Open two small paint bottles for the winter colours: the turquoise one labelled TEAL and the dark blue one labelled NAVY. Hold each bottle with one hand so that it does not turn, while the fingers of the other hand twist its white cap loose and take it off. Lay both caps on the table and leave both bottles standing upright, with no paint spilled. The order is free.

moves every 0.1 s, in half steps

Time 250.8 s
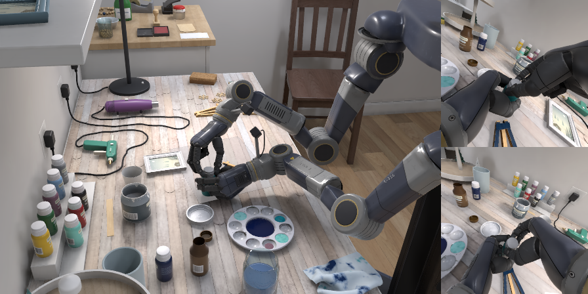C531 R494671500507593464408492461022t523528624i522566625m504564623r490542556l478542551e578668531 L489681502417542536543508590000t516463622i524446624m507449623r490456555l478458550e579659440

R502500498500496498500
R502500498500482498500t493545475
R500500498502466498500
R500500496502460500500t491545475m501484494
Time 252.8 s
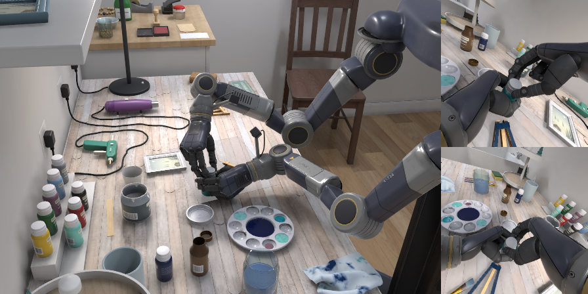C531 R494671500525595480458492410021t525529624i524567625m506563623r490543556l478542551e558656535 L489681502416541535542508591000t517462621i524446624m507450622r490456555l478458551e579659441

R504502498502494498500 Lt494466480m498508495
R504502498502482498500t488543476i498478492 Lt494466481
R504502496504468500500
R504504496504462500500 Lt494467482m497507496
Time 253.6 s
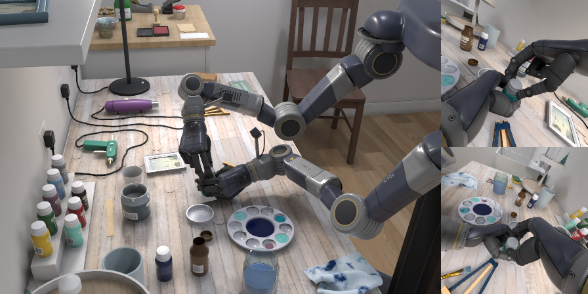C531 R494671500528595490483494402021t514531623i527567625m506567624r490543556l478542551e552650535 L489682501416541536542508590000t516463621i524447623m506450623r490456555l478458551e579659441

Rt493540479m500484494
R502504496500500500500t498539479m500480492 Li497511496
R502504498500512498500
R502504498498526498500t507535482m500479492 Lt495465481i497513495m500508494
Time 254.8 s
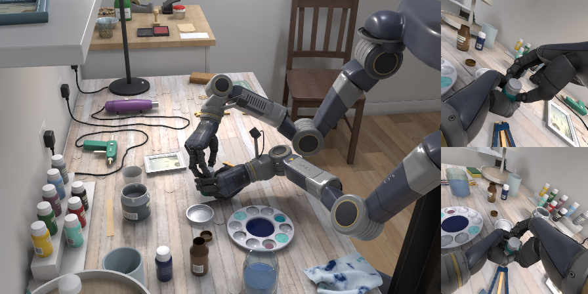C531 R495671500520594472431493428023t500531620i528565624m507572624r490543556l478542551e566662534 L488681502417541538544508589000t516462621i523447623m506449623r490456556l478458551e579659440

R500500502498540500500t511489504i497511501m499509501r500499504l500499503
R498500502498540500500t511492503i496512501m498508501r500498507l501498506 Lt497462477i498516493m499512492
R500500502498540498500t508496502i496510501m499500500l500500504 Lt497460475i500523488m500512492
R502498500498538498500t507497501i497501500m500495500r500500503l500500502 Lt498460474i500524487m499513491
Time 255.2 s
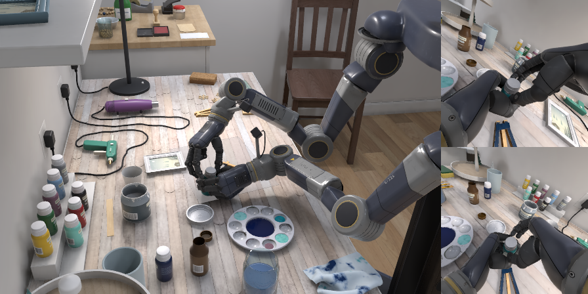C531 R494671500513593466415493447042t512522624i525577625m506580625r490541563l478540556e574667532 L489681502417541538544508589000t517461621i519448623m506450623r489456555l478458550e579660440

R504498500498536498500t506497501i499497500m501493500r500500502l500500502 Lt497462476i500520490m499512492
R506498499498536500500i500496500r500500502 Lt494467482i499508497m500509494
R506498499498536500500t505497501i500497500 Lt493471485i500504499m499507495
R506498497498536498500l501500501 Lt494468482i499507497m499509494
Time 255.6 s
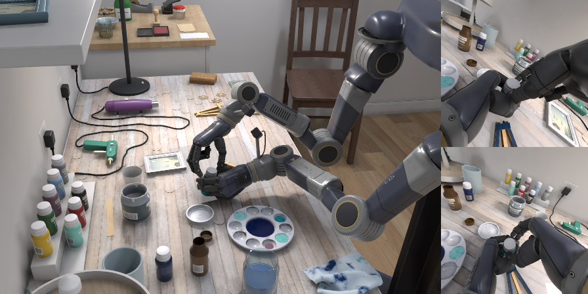C531 R494671500503593462403493475036t515522624i524574625m507574625r490541565l478540558e580670531 L489681502416540537544509589000t517461621i523449623m506449623r490456556l478458551e580660440

R506498497498536498500t504496501r500499501 Lt495465480i498510496m498511493
R506500497498536498500 Lm499513492
R506500497498536498500t503495501l500499501 Li498511496
R507500495498534500500 Lt495465480i498512495
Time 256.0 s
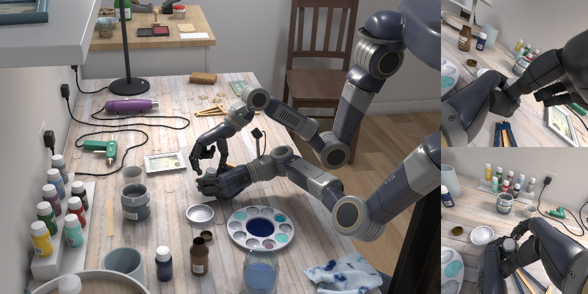C531 R495671501494592461400495502037t515522625i523573625m507574625r490540566l479539559e585671530 L489681502416540537544508589000t517461621i523448623m505449623r490456555l478458551e580660440

R505498494500520500500 Lt496464479i498513494m500513491
Rt503495500 Lt496465479i498512495
R502500498500502500500t501496500 Lt495465480i498510496
Rt500497499 Lt493470485i498503500m500510494
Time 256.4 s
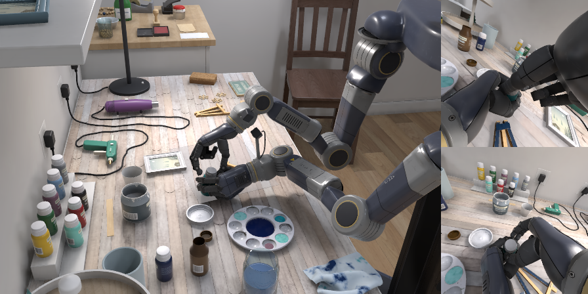C531 R495671500492592461400495508040t518519625i523573625m507574625r490540566l478539560e587672530 L489681502416540537544509589000t517461621i524449623m506449623r490456555l478458551e580660440

Rt499498499 Lt491477489i499499501m500506496
Rt498495499i500503500m500503500 Lt495482493i499501500m499505497
R500498498502500500500t497494500 Lt497494498i500503499m498502499
R498498500504500498500 Lt500501500i500503499m499500500
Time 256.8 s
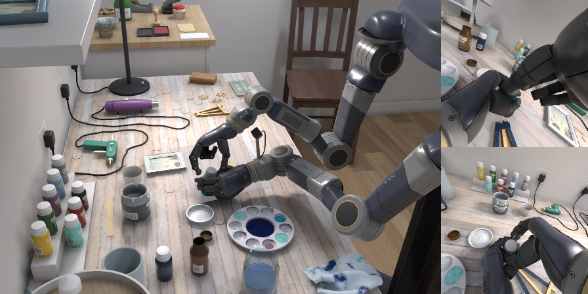C531 R494671500493592462400495508044t517517624i523576625m507576625r490540566l478539560e586672530 L489681502416540537544509589001t517463622i524446624m507448623r490456556l478458551e580660440

R498498500504500496500t497495500 Lt500501500i500501499m500498500
R498498498502500496500t497496500 Lt499502500i500499499m500497500
R496496498502500496500 Lt499502499i501497499m500496499
R496496500504500496500 L502498498t498514501i501483501m500481500r500502504l501502502
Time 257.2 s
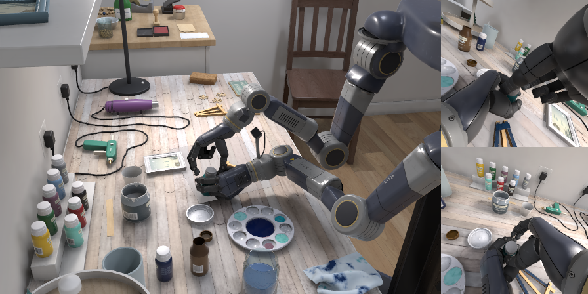C531 R494670500496593465400498508047t515514624i523576625m507576625r490540566l478539560e584671529 L489681502416541537544509590007t517466622i525445623m507443623r490456556l478458551e579659440

R496496500504500496500t498499500 Lt498520502i500481502m500477501r500501504l501502505
R498496498502500496500t500502500 Lt498519502m499483501r500502507l500501504
Rt501503500 Lt499507501i499494501m500495501r500500504l500501506
Rt501503500 Lt500498501i499498501m500501501r500500503
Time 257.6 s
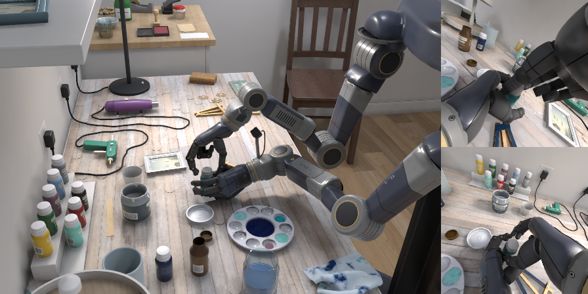C531 R493670500498594466400501508046t514516624i523576625m507576625r490540566l478539560e581670528 L489681502417541537544508589044t515485624i525427625m506424625r490458562l478461557e579659440

Lr500500502l501500504
Lm500501500
hold
R504502502498508504500 L504498500r500501501
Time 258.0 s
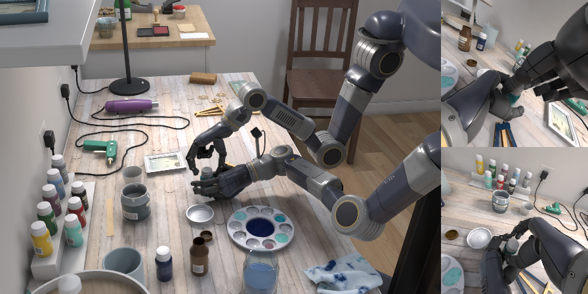C531 R493670500497594466400500509045t515517624i523576625m507576625r490540566l478539560e581670528 L489681502417541537544508589040t515481625i524426626m506425625r490458564l479461559e579660440

R508504505495514508500t500504500i500496500m500496500 L506498503t500496500i500505500m500504500r500501502
R508502503495510506500t500512500i500488500m500488500 Lt500495500i500506500m500505500r500501502
Rm500488500 Lt500495500i500506500
Rt500511500i500490500m500490500 Lt500495500i500506500m500505500
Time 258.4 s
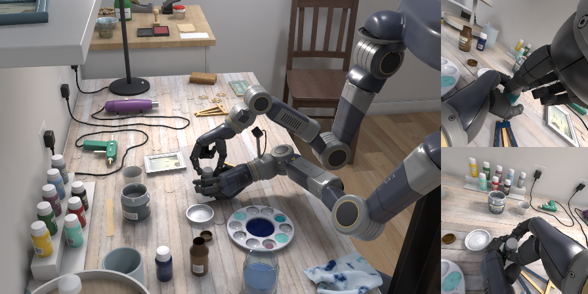C531 R494671500492593464401497515027t515525625i524567626m507567626r490540566l478539560e585671529 L489681502417541537544508589030t516476625i524432626m506430625r490460566l479460560e580660440

Rt500499500i500499500m499500500 Lt500495500i500506500m500505500
Rt502520494i499490497m499491496r500501498l501501498 Lt499495500i500507500
Rt505540481i497480492m499481490r500500497l501500497 Lt499495500i500507500m500505500
Rt508551469i496473488m499475486l501500497 Lt500495499i500501499m500505500
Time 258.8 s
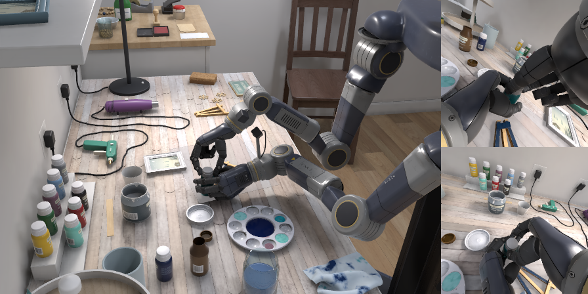C531 R494671501492593464401498515023t514528624i524566625m507565625r490540564l479539558e585671529 L489681502417541537544508590018t515470625i524438626m506436625r490460566l479460560e580660440

Rt508549471i496473488r500500497l501500497 Lt500495500m500505500
Rt509550471i497470487m499473486r500500497 Lt500498500m500505500
Rt508548471i498467486l500500498 Lt500501500m500505500
Rr500500497l500500498 Lt502481493i498510497m499509496r500500499l500500499
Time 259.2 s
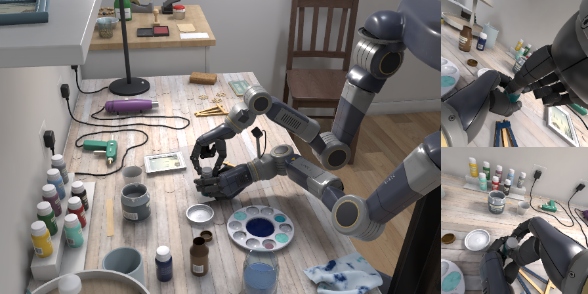C531 R494671501492593464401497515021t514529624i522567626m505564624r490540561l479539555e585671529 L489681502417541537544508589014t515468624i524438625m507441626r490460566l479460560e580660440

Rt507547473i498469487m500475488l500500498 Lt505462481i496520493m499517490r500500497l500500497
Rt507545475i497471488m500477489r500501497l500501498 Lt508452467i495527487m498524483
R502500498500498500500t506542478i497474489m499479490l500501498 Lt505460475i497521490m498520487r500500497l501500497
R500500500500484500500t505539481i499476491m501482492r500501498 Lt503464480i498517493m497516490r500499498l501499498
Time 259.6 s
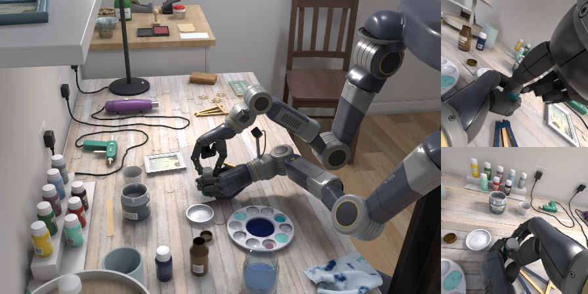C531 R494671500493593464401497513021t515528624i522567626m502563624r490541558l479540552e585671529 L489681502417541537544509589001t519461621i523444622m507445623r490457561l479460556e579659440

R498502502500470500500r500501499l500501499 Lt502463477i497517493m498517489r500499498l501499498
R498500500500462500500t503538482i497477491m502484493r500501499l500501499 Lt503458472i496519491m498519487r500499498l500500498
R498500500502460502500t503536484i496479492m499486494r500501499 Ll500500498
R500500498502462502500t502534486i496481493m499488496r500501499l500501499 Li493518492l500500498
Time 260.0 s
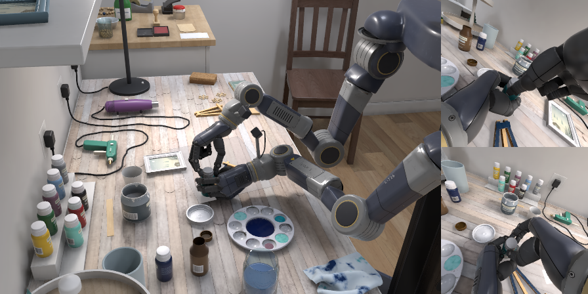C531 R494671500502593464401497485022t515528624i524566626m506563624r490542556l478541551e581670530 L489681502417541537544508589000t518460621i525444622m506445623r490454559l479460554e580660440

R500500500500462500500t502533487m499488496r499501499 L504496500t503460473i495519491r500501499l500499498
R500500498500460500500t502534486r499502499e470486499
R500502498500460502500t502535485i498480492 Lt502462476i494517492m499518488l500499498
R500502498500462502500t502537483i498478492m500487495r500501500 Lt500468483i499516494m499515491r499501499
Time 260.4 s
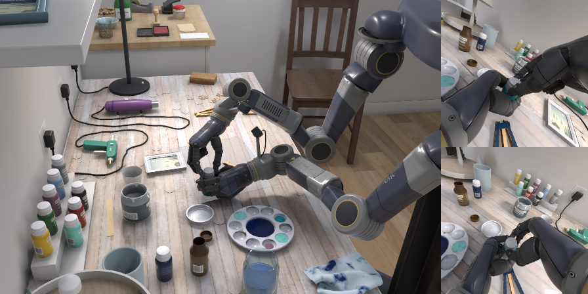C531 R494670500512594467410496457021t517528624i524567626m505562623r490543556l478542551e575667530 L489681502416541537544509589001t518460621i518443622m505445623r490455558l479459551e579659440

R500502500502466500500t502541480i497475490m500485494 Lt500466480i501519492m499516490r499501499
R500502502500478500500t502544477i495473489m500483493 Lt501462476i501521491m499518489r500501499
Li499520491m498517489
Rm500484494 Lt499468482i500516494m498513492r500501499
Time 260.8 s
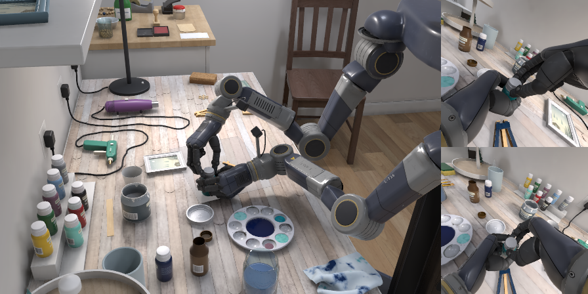C531 R493671500516594469417496445021t517528624i523567626m506562623r490543556l478542551e571665531 L489681502417541537544509589000t518460621i520444622m506446623r490455557l478459551e579659440

Ri497472488 Lt499465480i500517493m499514491l500499500
Rt501534485i498479492m500488495 Lt499471485i500515494m498512493
Rt500513497i499493499m499496499 Lt499489496i499505498m498505497l500501500
Rt501500500i499501500m499501500 Lt500500499i497498500m501500500r500500501l500501500
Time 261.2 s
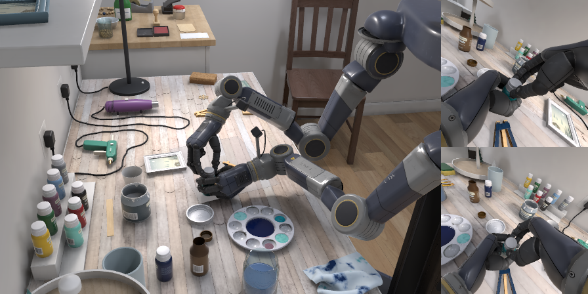C531 R493671500516594469417496445022t516527624i524567626m507562624r490543556l478542551e571665531 L489681502417541537544509589001t518462622i522445622m503446624r489456556l478458550e579659440

R502500498t500498500i499503500m499502500 Lt500501499i498497500m502498499
Rt500498499i499504499m500503499 Lt500502499i499497500m501497499
Rt499497500i499504500m500504500 Lt500502500i499496500m500496499
Rt499494500i500505500m500508501r500498503l501498503 Lt498515502i500483502m501483501r500501502l501500501
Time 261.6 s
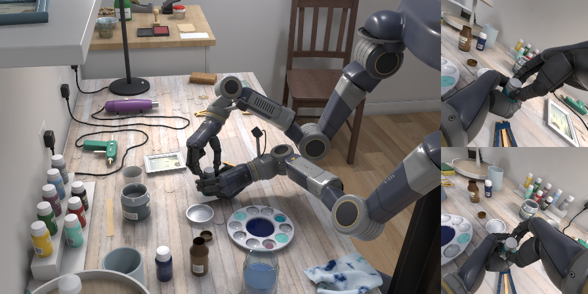C531 R493671500516594469417496445031t517523624i522572626m506567624r490543556l478542551e571665531 L489681502417541537544508589010t519465621i520439623m506441623r489455557l478459551e580660440

Rt498495500i501503500r500499503l500499503 Lt497518503i502481503m500478501r501502505l501501505
Rt499498500r500498506l501498506 Li502488502m500481501r501504506
Ri501500500m501502501r500499503l500499503 Li503497501m500494501r500502504l501502504
Rr500500502l501498503 Lm500501501l500501504
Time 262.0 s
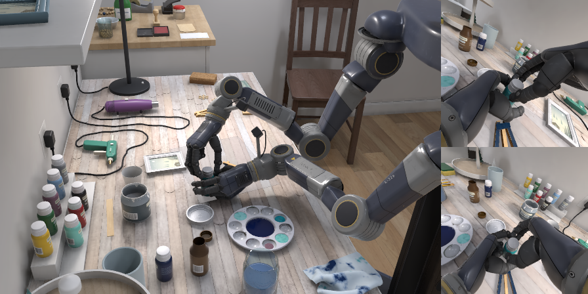C531 R493671500516594469416496445038t516520624i523574626m506572625r490541561l478540556e571665531 L489681502417541537544508589045t516482624i522424625m506420625r490459563l479460555e580660440

Rr500500502l501499503 Lt499501500m500503500r500500502l500501504
R502498498502502500500 L504498498m500502500r500500502l500500503
R502498496512510501500r500500502 L513498493
R504498496520522504500r500500502l500500501 L521500486r500501501
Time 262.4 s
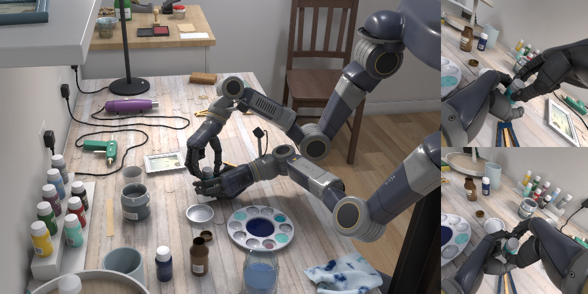C531 R493671500515595472415498448038t516520624i524574626m507573625r490541563l479539559e571665531 L490681502417541537544508589044t515483624i523424626m506423625r490459565l478461559e580660439

R505496494523528506500 L526498482r500501501
R505494494521526506500 L524498484
R502496496514516505500r500499501e503504512 L515498491
R502498498e496500536
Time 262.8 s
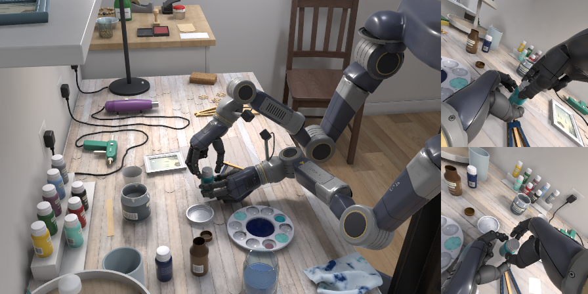C531 R494670500506598484407500464038t516520624i524574626m507573625r490541565l479539559e574667531 L495681499417541537544508589044t515483624i523424626m506424625r490460566l478461559e584663436

Re491496545
Re489494547
Re489494547
Re489492547
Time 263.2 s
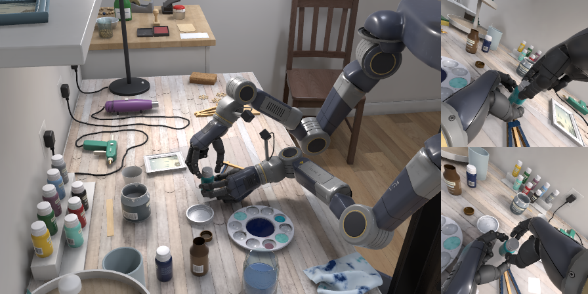C531 R494670500506598484407500463038t516520624i524574626m507573625r490540566l479539559e572666541 L495681499417541537544508589044t515483624i523424626m506424625r490460566l478461559e584663436

Re487488547
Re487484549
Re487482551
Re485478551
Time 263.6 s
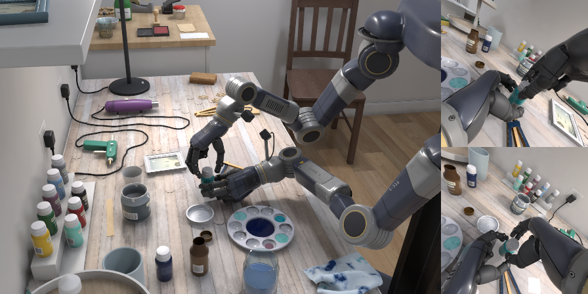C531 R494671500506598484407500463038t516520624i524574626m507573625r490540566l479539559e570663552 L495681499417541537544508589044t515483624i523424626m506424625r490460566l478461559e584663436

Re485474551
Re485470553
Re483466553
Re481460554
